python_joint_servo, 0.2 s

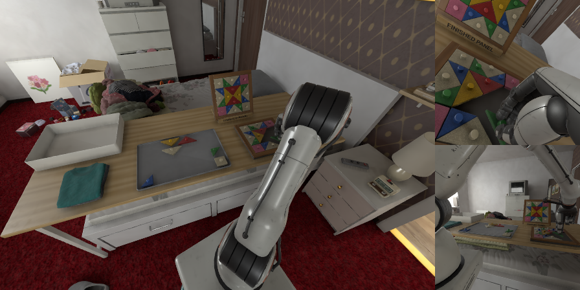R joints 65 29 97 41 36 -87, 441 -553 75, 4 -2 -100, 90 -44 5, 5, tips 22 52 177, 34 79 178, 9 78 179, -14 59 86, -30 57 78. Torso joints 460. Base. Camera 10 113 728, 60 -35 -72, -50 -86 0
arm.servo_j([1.129, 0.511, 1.688, 0.720, 0.633, -1.515])
arm.gripper.move(0.005)
arm.move_thumb(0.022, 0.052, 0.177)
arm.move_index(0.034, 0.079, 0.178)
arm.move_middle(0.009, 0.078, 0.179)
arm.move_ring(-0.014, 0.059, 0.086)
arm.move_little(-0.030, 0.057, 0.078)
torso.move(0.460)
base.move(0.000, 0.000, 0.000)

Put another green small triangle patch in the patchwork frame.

arm.servo_j([1.129, 0.510, 1.692, 0.730, 0.628, -1.523])
arm.gripper.move(0.000)
arm.move_thumb(0.023, 0.057, 0.176)
arm.move_index(0.033, 0.076, 0.177)
arm.move_middle(0.009, 0.075, 0.177)
arm.move_little(-0.030, 0.057, 0.077)
